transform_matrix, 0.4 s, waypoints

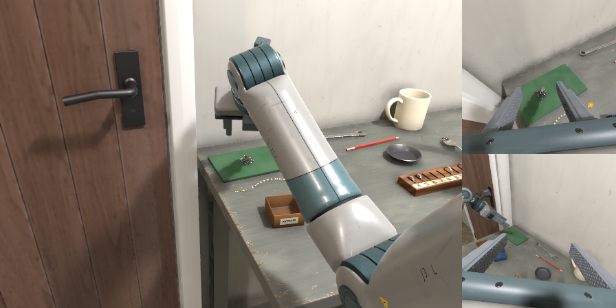R 637 -214 319, 63 71 -33, 74 -68 -4, 128. L 765 248 107, 69 -14 -71, -21 -98 -1, 70. Camera 41 426 475, 85 -17 -50, -18 -98 2
right matrix: 0.254 0.736 0.628 0.637 0.215 -0.676 0.705 -0.214 0.943 -0.044 -0.330 0.319; gripper: 0.128
left matrix: 0.690 -0.206 0.694 0.765 -0.151 -0.979 -0.140 0.248 0.708 -0.009 -0.706 0.107; gripper: 0.070

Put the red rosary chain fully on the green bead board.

right matrix: 0.253 0.736 0.628 0.637 0.216 -0.676 0.704 -0.214 0.943 -0.043 -0.330 0.319
left matrix: 0.691 -0.207 0.692 0.740 -0.151 -0.978 -0.142 0.253 0.707 -0.007 -0.707 0.146
